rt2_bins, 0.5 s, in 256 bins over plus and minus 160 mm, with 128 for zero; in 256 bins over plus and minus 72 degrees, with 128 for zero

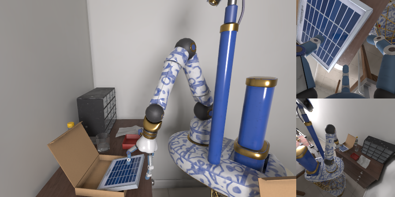R 168 365 70, 17 13 -98, -78 -59 -21, 104, tips 0 -60 146, 52 30 146, -52 30 147. Camera -245 762 512, 67 -71 -23, -73 -69 0

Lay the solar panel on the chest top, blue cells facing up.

0 136 132 108 144 107 127 67 128 128 128 128 128 128 128 128 128
